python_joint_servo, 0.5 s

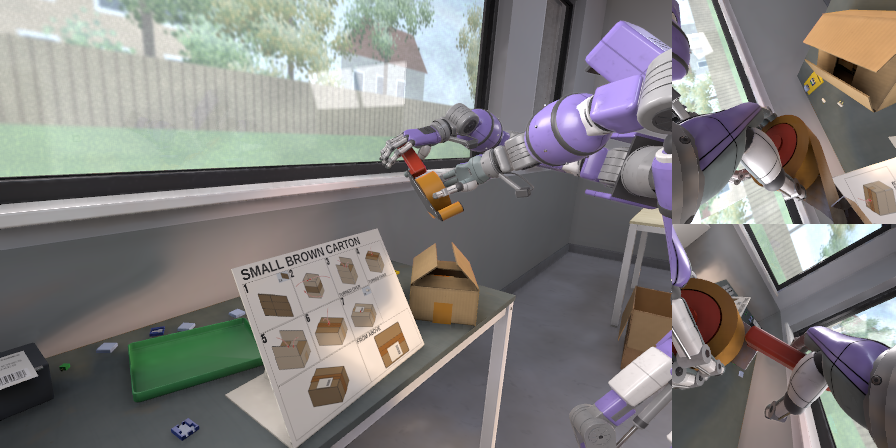R joints 131 55 -85 98 66 -50 6, 659 -215 408, 54 -17 -82, 70 63 33, 75, tips 15 2 124, 21 91 126, 4 92 125, -13 92 122. L joints 147 18 -114 106 39 -32 8, 581 -112 351, 90 -5 -44, 12 98 13, 96, tips 16 4 124, 21 -113 117, 5 -111 124, -12 -109 120. Torso joints 406. Base. Camera 815 808 477, 1 -98 -22, -100 -1 2
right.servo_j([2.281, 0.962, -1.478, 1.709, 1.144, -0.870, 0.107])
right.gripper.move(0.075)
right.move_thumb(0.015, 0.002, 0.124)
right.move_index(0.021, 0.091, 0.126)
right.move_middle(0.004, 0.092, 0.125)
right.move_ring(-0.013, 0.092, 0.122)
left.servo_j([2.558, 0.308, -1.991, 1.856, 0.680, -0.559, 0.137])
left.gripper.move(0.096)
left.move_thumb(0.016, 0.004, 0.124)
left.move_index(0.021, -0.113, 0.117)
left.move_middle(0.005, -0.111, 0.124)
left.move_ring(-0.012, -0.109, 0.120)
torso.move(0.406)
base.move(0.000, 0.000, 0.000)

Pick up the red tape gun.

right.servo_j([2.250, 0.953, -1.473, 1.686, 1.130, -0.853, 0.099])
right.gripper.move(0.074)
left.servo_j([2.555, 0.309, -1.989, 1.858, 0.675, -0.561, 0.140])
left.gripper.move(0.087)
left.move_thumb(0.011, -0.025, 0.124)
left.move_index(0.019, -0.096, 0.122)
left.move_middle(0.005, -0.087, 0.125)
left.move_ring(-0.011, -0.105, 0.121)
torso.move(0.407)
